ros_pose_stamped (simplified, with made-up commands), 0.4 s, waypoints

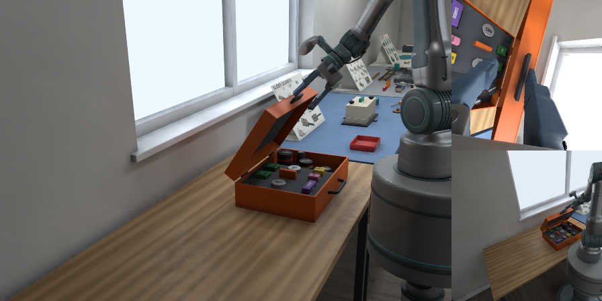R 477 -74 361, 55 53 -65, 72 10 69, 52. Base. Camera -247 1276 685, 58 -75 -32, -80 -60 -3
pose: {position: {x: 0.4772, y: -0.0740, z: 0.3609}, orientation: {x: 0.528, y: 0.738, z: 0.412, w: 0.078}}
gripper: {position: 0.0523}
base: {forward: 0.0000, left: 0.0000, turn_left: 0.000}

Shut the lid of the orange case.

pose: {position: {x: 0.4234, y: -0.0817, z: 0.3187}, orientation: {x: 0.446, y: 0.733, z: 0.507, w: 0.086}}
gripper: {position: 0.0677}
base: {forward: -0.0001, left: 0.0006, turn_left: 0.000}
